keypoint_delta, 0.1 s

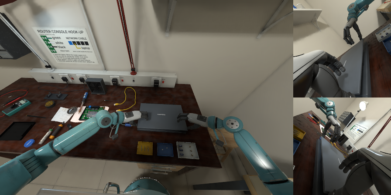R 218 529 284, -35 91 22, -78 -41 47, 57, tips 13 7 125, 21 79 125, 4 79 125. L -30 530 300, 38 91 18, -83 42 -37, 56, tips 13 -8 125, 21 -79 125, 4 -79 125. Base. Head 3 47. Camera 1344, 0 73 69, 100 0 0

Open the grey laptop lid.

R498479503485494507510506493t509520498i500500500 L502478503516494506489506494t507481499i500501500 B500500500 E499500
